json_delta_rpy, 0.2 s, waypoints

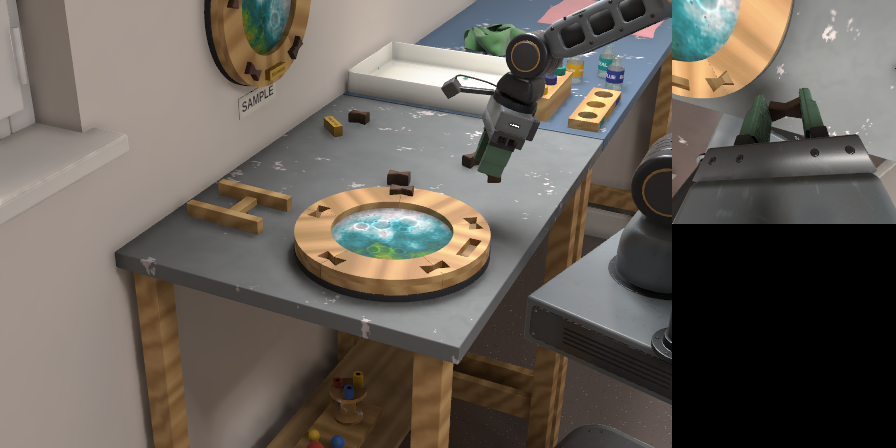R 330 98 98, 23 20 -95, 69 -73 1, 37. Base. Camera -475 1318 749, 60 -64 -47, -73 -68 -1

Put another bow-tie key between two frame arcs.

{"arm": {"position": {"x": -32.1, "y": 93.1, "z": -10.0}, "rotation": {"roll": 0.5, "pitch": 0.0, "yaw": 7.2}, "grip": 0.28}, "base": {"forward": 0.2, "left": 0.0, "turn_left": 0.0}}
